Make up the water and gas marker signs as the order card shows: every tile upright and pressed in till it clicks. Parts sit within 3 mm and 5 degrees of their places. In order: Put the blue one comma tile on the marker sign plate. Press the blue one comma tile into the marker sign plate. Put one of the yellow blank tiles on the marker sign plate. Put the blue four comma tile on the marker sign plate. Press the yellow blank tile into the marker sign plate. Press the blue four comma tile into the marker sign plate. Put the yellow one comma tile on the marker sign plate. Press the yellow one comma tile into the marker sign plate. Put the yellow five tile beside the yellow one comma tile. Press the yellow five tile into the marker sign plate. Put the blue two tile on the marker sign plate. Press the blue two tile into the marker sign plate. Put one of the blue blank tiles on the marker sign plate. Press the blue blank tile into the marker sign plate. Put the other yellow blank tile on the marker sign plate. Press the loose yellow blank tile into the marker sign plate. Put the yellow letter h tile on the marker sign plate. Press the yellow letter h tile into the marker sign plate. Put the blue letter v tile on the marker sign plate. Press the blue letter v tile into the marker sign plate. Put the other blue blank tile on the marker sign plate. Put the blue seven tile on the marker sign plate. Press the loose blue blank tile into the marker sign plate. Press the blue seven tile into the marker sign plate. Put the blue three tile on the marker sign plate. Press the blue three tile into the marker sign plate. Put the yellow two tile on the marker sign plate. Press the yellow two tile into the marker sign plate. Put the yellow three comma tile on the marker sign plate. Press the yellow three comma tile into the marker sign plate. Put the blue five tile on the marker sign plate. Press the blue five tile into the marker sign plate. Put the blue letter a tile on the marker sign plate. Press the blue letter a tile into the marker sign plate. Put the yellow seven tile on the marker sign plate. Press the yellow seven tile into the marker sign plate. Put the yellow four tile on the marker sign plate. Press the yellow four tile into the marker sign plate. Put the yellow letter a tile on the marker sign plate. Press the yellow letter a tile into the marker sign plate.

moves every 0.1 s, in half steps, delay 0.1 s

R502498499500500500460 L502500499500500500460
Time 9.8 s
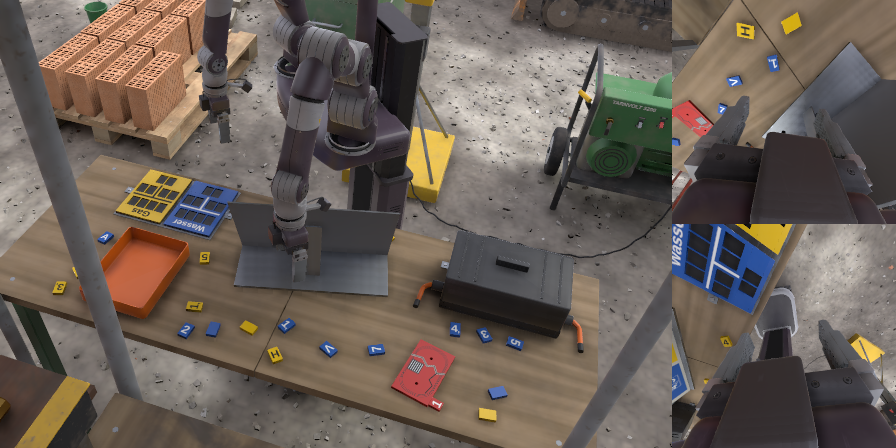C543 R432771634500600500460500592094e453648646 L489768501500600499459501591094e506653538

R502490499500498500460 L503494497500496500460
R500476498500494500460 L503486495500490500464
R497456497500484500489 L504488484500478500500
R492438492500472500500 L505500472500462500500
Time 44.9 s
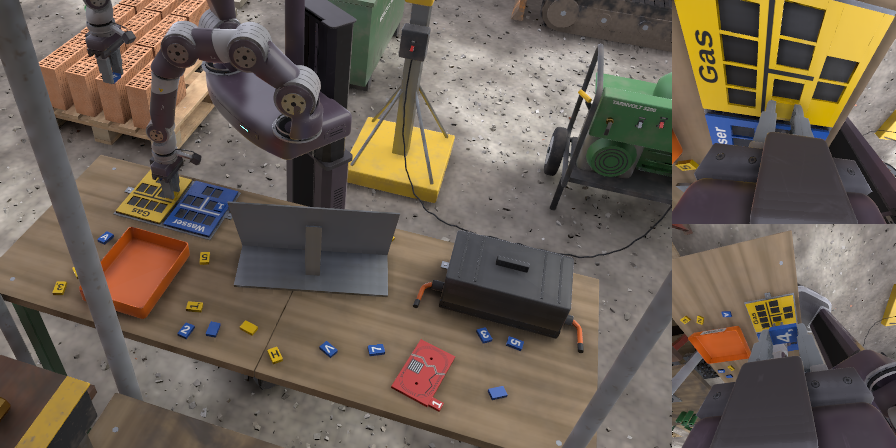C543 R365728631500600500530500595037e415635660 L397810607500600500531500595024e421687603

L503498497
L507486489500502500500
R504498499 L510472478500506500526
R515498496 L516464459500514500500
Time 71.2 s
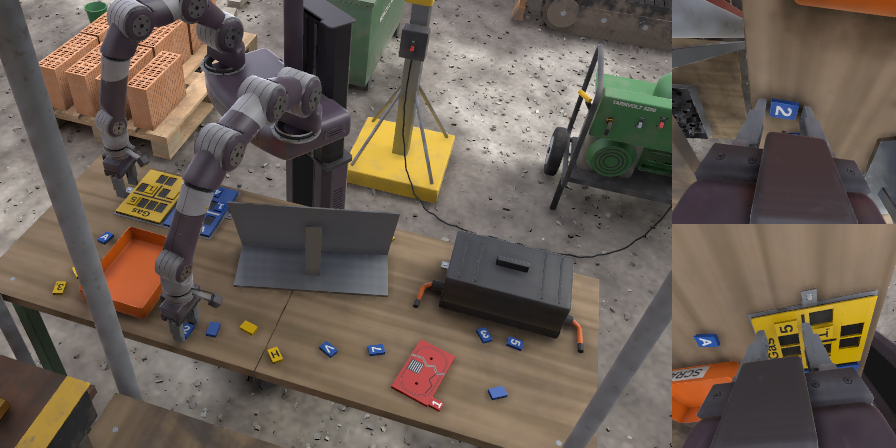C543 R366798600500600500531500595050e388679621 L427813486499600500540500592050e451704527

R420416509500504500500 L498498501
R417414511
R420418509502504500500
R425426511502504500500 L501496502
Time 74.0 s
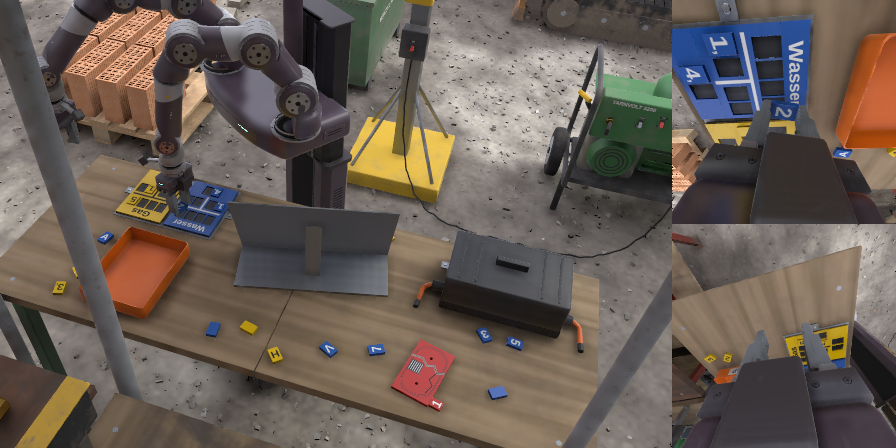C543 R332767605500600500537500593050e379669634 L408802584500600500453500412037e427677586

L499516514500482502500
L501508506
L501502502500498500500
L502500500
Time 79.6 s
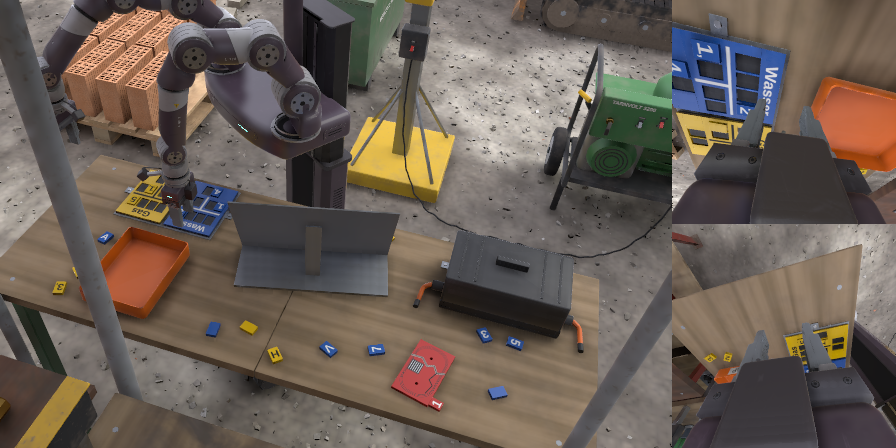C543 R333767604500600500536500593050e379669634 L414797565500600501472501404050e432672574

L554480371498494500500
L554490369
L553502367499496498500
L549514366499496498500
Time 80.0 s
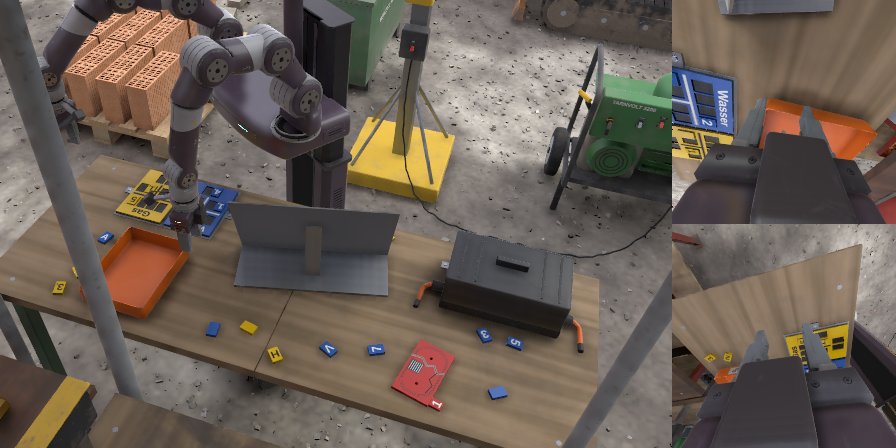C543 R333767604500600500537500593050e379669634 L425793537499600501475501403050e443670556

L548522368498496500500
L548524370496496499500
L545524375496494499500
L542524387
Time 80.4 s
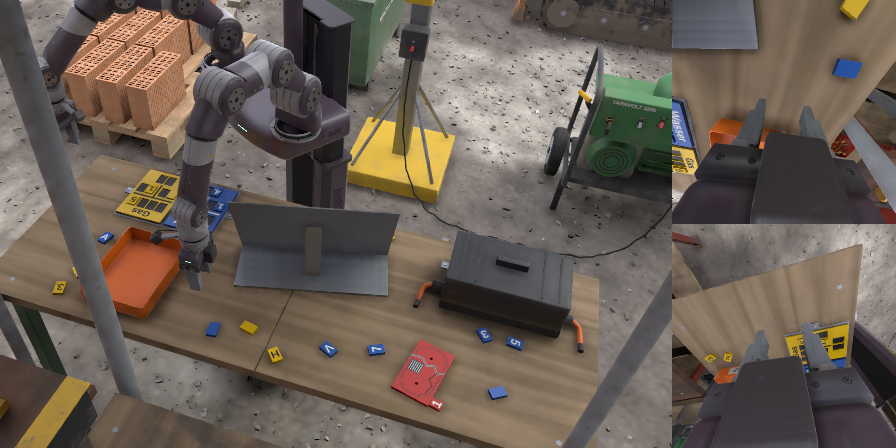C543 R333767604500600500537500593050e379669634 L434798509500600501478501402050e452678539

L535524406498496500500
L528524425
L521522445
L515520464498498500500
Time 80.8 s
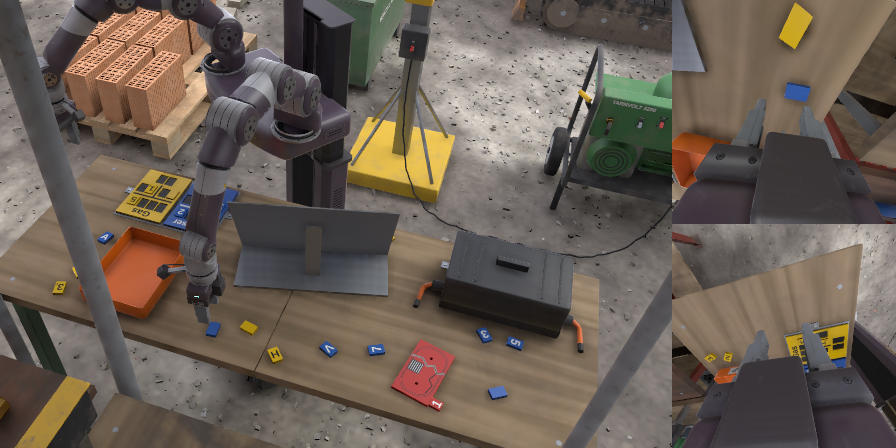C543 R333767604500600500537500593050e379668634 L441803491500600501480501402050e459688529

L507512481
L501506494
L500502500
hold
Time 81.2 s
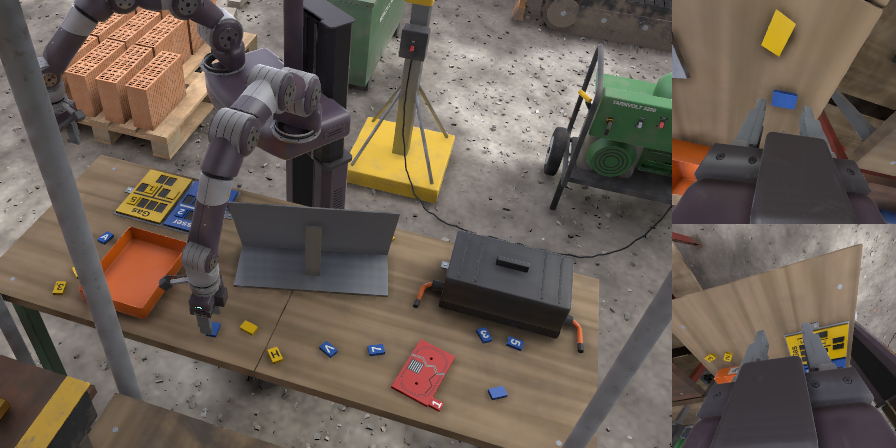C543 R333767604500600500537500593050e379668634 L442806487500600501481501402050e460693526

hold
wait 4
L499496504
hold
hold
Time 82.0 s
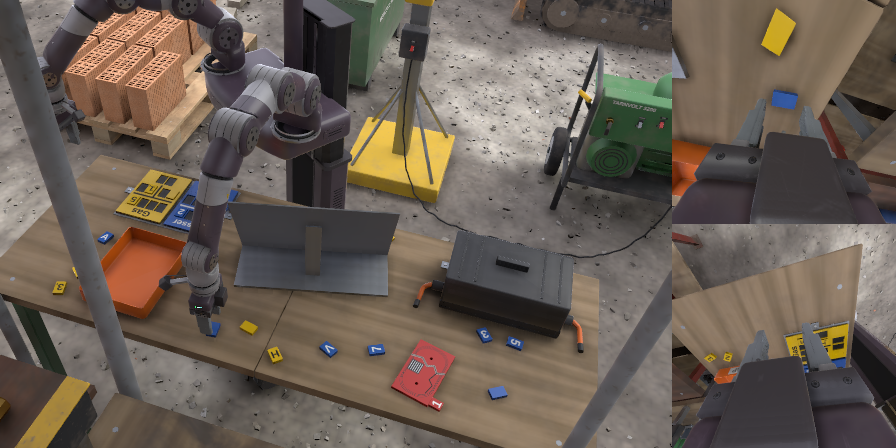C543 R333767604500600500537500593050e379668634 L442806487500600501481501402050e460693526

hold
L503510503
L506522501
L506528501498500501500
L504524501
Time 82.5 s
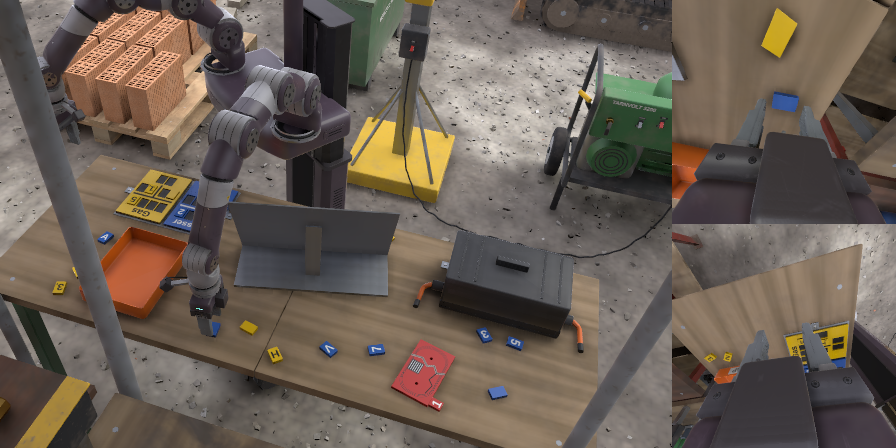C543 R333767604500600500537500593050e379668634 L442809487500600501481501402050e460695526

L501516502
L501508502
hold
L501498502500500500476
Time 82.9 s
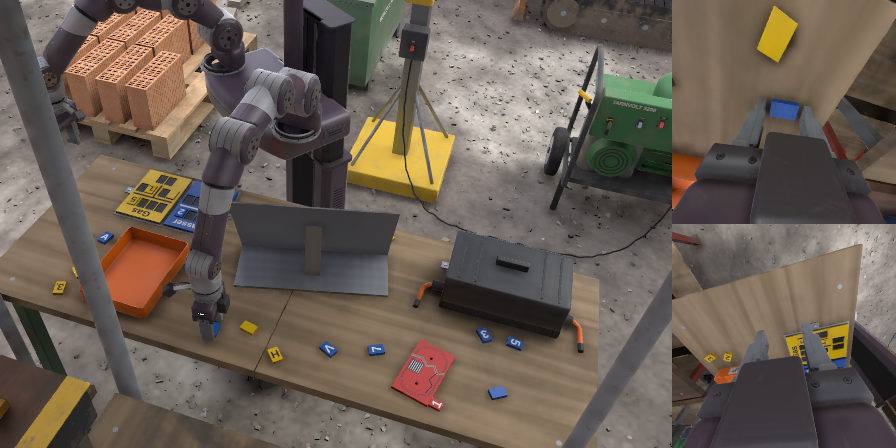C543 R333767604500600500537500593050e379668634 L443813487500600500481500402050e460699525

hold
hold
hold
hold
L500486502
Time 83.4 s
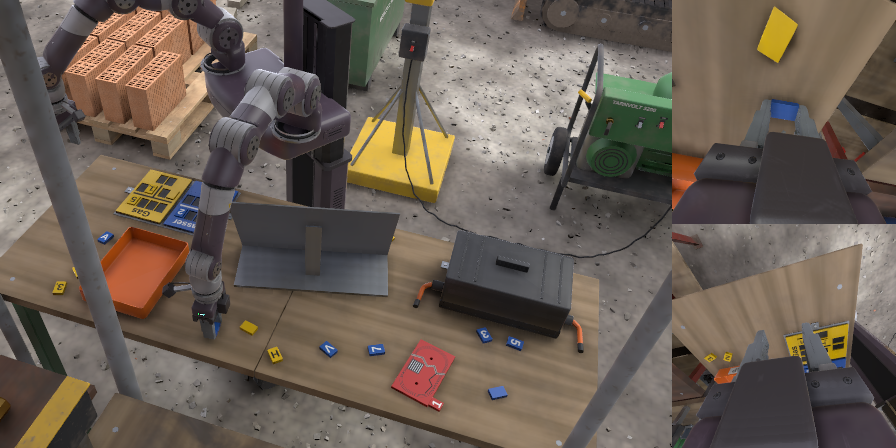C543 R333767604500600500537500593050e379668634 L443813487500600500481500402037e460699525

L499474504500502500500
L498468516500506500500
L494468532500514500500
L487466552500528500500
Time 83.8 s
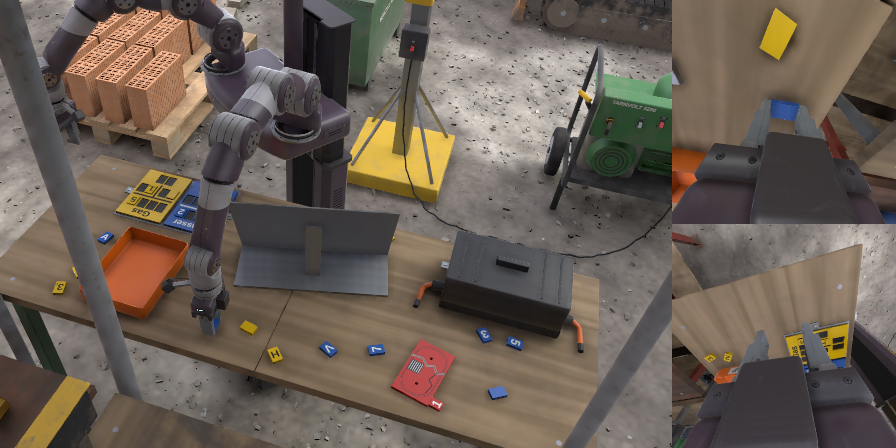C543 R333767604500600500537500593050e379668634 L442809488500600500480500402037e460695526

L481466570500546498500
L475466589500566498500
L469466604502580500500
L467468611502588500500
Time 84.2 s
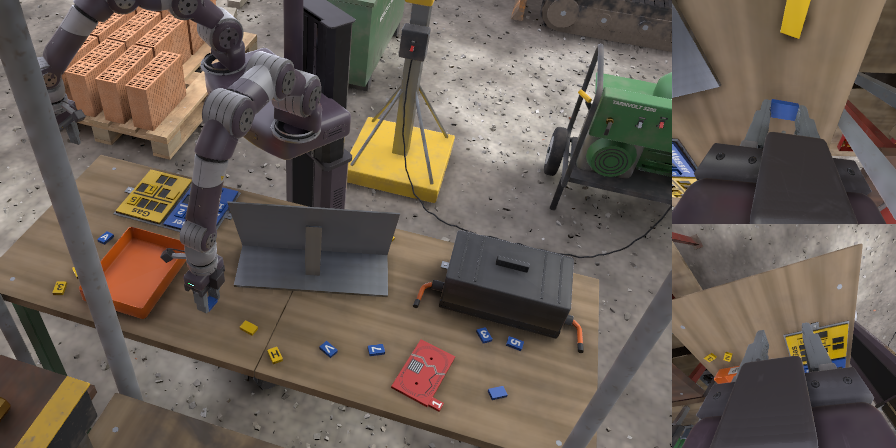C543 R333767604500600500537500593050e379669634 L439802501500600499450499414037e456684533

L467470611502592500500
L465474611502594499500
L463480612502594499500
L461488612502594500500
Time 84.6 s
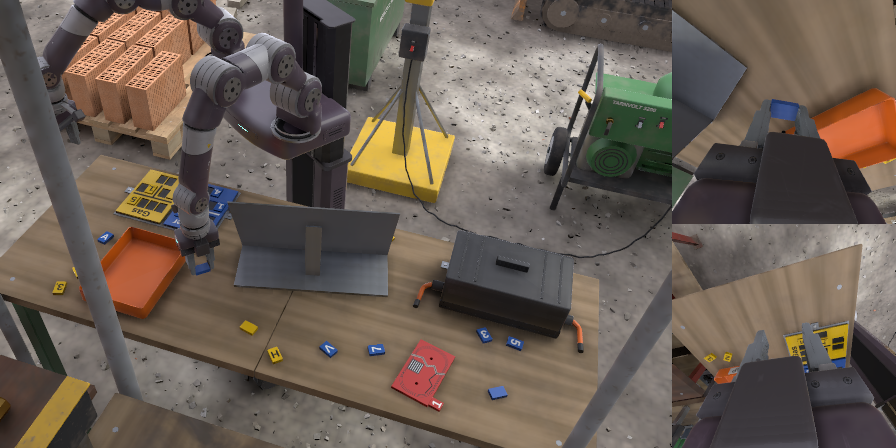C543 R333767604500600500537500593050e379669634 L431796524500600499407499463037e449674546

L461494612504594501500
L468502614502594500500
L478506616502592500500
L486510618502592500500
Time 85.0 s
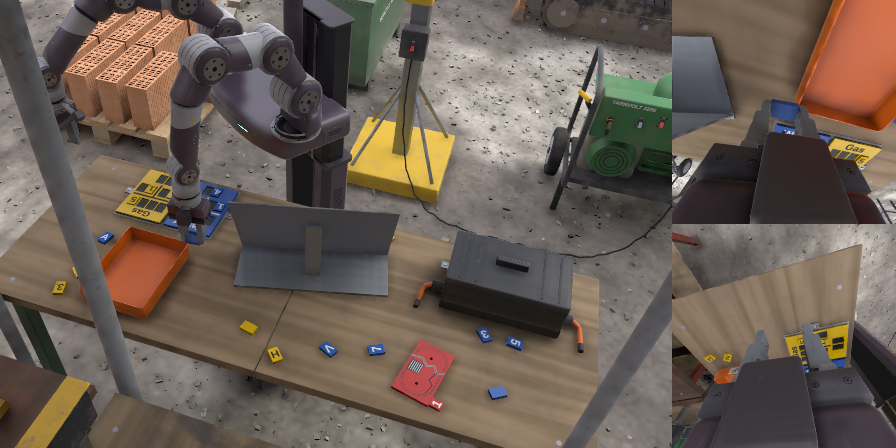C543 R333767604500600500537500593050e379669634 L423795548500600499404500530037e441670560

L486514616502594500500
L486518616502594499500
L487520614502594499500
L486520608502594500500
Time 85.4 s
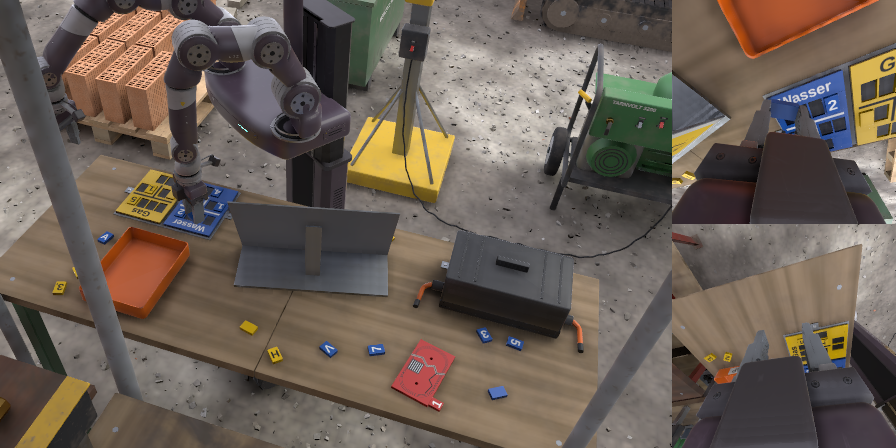C543 R333767604500600500537500593050e379669634 L420798572500600499444501583037e434671577

L489520598502592500500
L492522583502580500500
L494522568502566500500
L497520549502548500500
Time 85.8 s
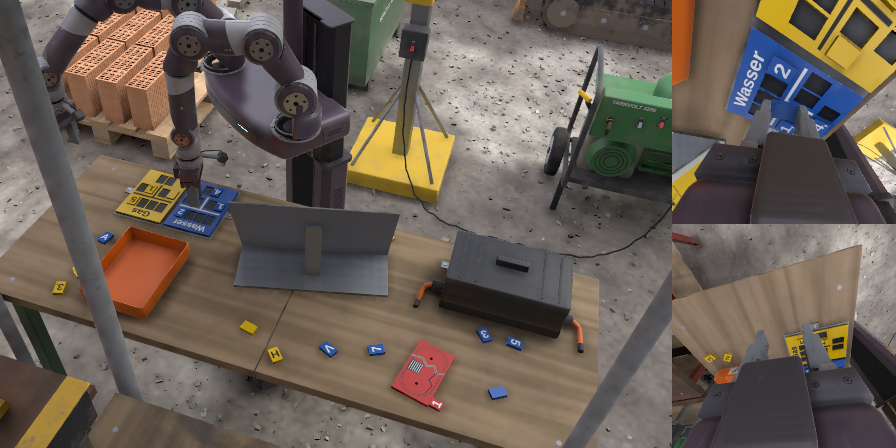C543 R333767604500600500537500593050e379669634 L418802593500600499505501600037e429675593

L498518533500532502500
L502514517500518502500
L502508507
hold
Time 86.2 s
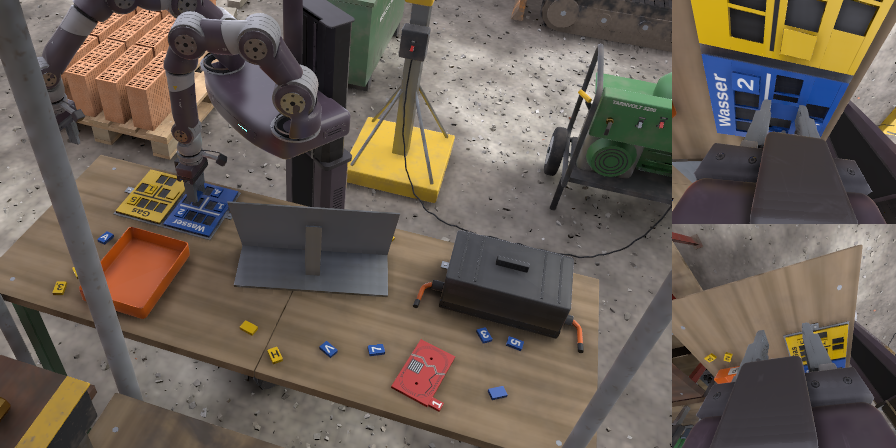C543 R332767604500600500536500593050e379669634 L417806600500600500531500595037e428679600

hold
hold
hold
hold
L504500499
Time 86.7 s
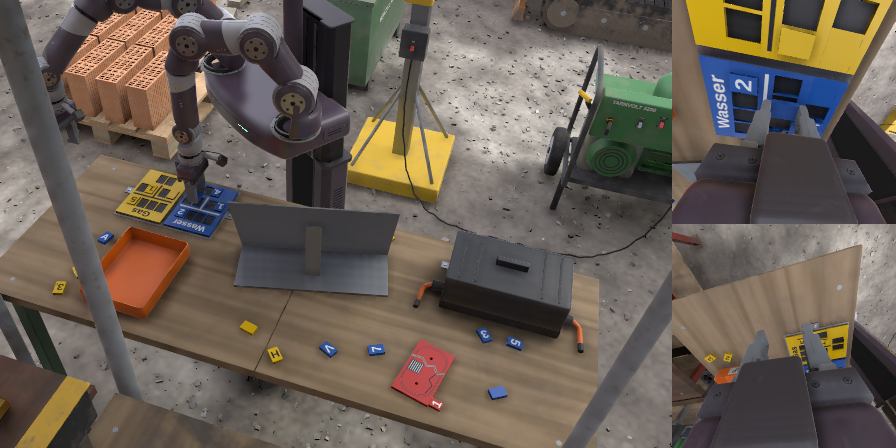C543 R333767604500600500537500593050e379669634 L417806601500600500531501595037e428679600

L505500497
hold
hold
hold
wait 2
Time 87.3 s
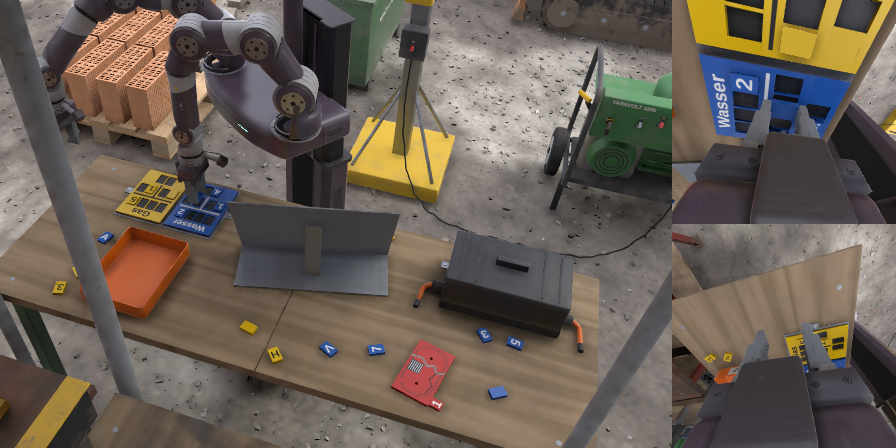C543 R333767604500600500537500593050e379669634 L417806600500600500531501595037e428679599

hold
L503506503500498498500
L503514503
L501516502
L502516500
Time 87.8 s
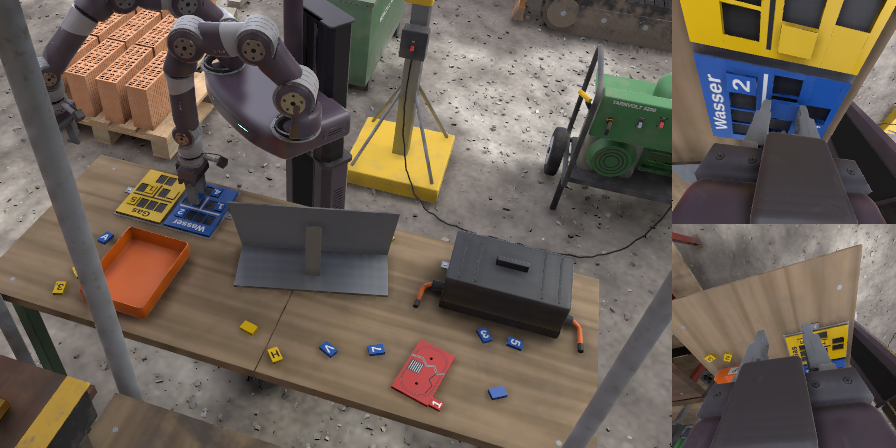C543 R333767604500600500537500593050e379669634 L417808601501600500530500595037e426681600

L502514500
L502510499500500502510
L504508501500500500508
hold
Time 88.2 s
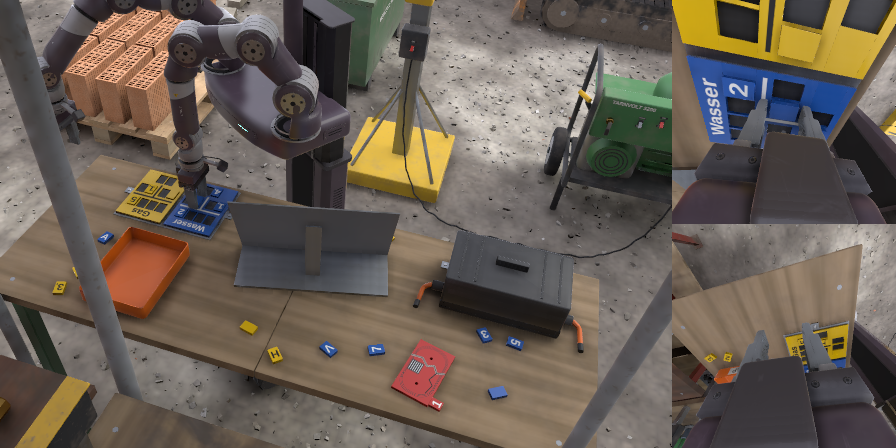C543 R333767604500600500536500593050e379669634 L417811601500600500530500595046e427684600

L502500500
L502498500
L502488500
L502478500
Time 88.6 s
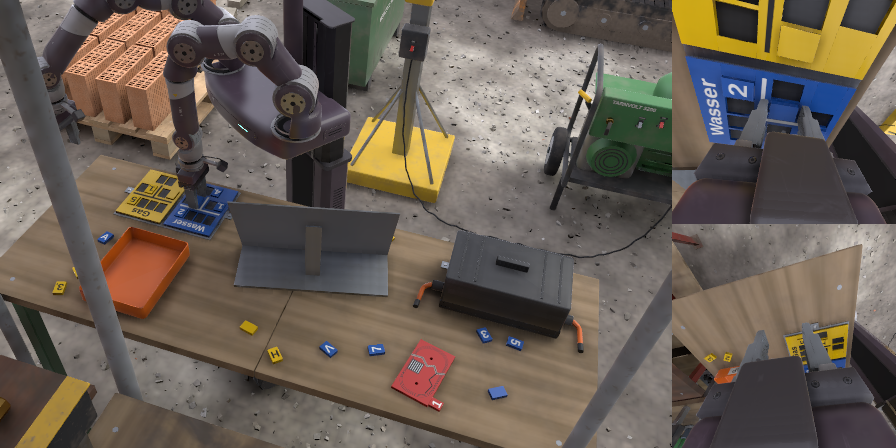C543 R333767604500600500537500593050e379669634 L417811601501600500530500595045e426684600

hold
hold
hold
hold
L502500499500500502479
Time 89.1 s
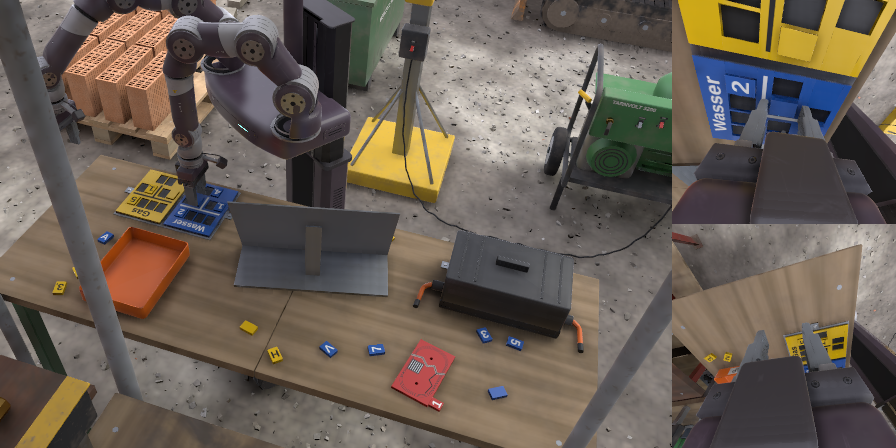C543 R333767604500600500537500593050e379669634 L417809601501600500530500595045e426681600

hold
hold
L504498501500500500500
L504502501
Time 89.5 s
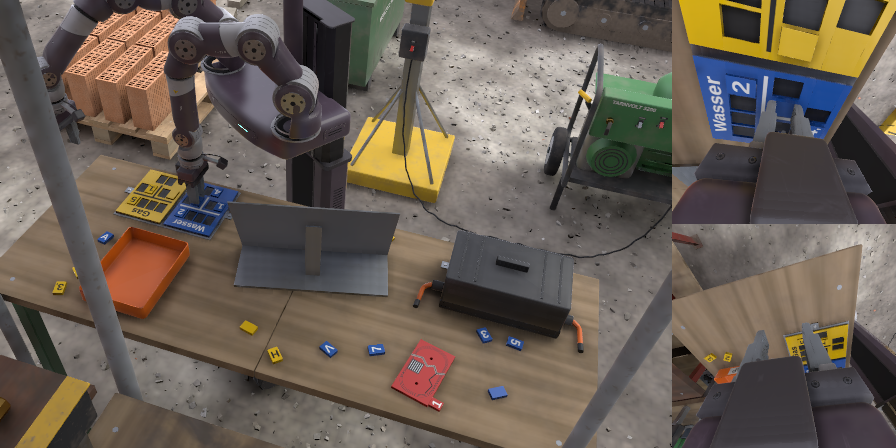C543 R333767604500600500537500593050e379669634 L417809601500600500530500595024e427682600

L502510500
L502516500
L502516499
L502520499
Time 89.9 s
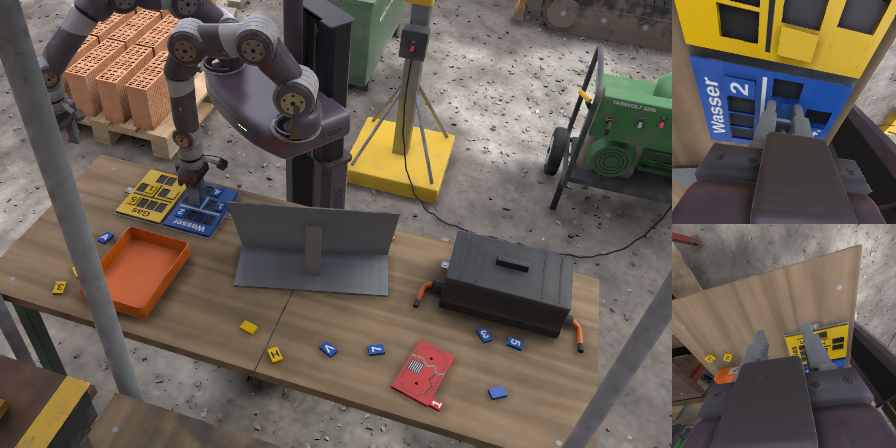C543 R333767604500600500537500593050e379669634 L417810601500600500530500595024e427683600

hold
hold
hold
hold
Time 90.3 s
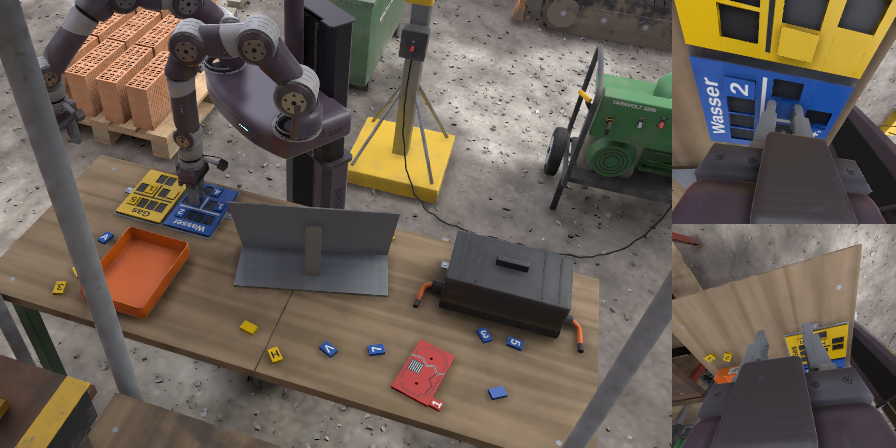C543 R333767604500600500537500593050e379669633 L417810601500600500530500595024e426683600

L504508499
L502498499
L503484488500498498500
L502470474500494500526
